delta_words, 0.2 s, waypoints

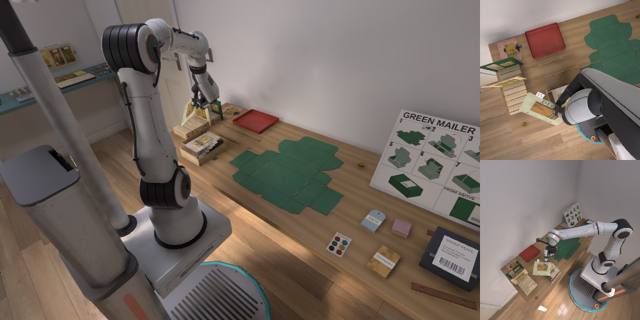R -249 498 1098, -64 72 26, 76 65 6, 0, tips 21 60 175, 23 76 178, 9 64 89, -14 60 80, -31 59 72. Base. Camera 749, -6 60 80, 99 10 0

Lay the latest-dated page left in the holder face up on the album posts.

R right 14 down 12 near 27 tipnear 1 cw 6 tipleft 6t504527488i506471486m500500500r500500500l501500500
